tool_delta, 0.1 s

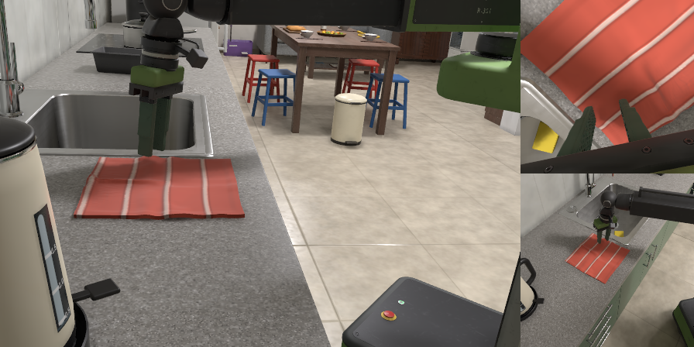R -176 308 904, -9 100 -5, -31 -7 -95, 38. Camera 1261, 2 36 93, 100 -6 0

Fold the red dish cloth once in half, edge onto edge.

R502478499504506469495
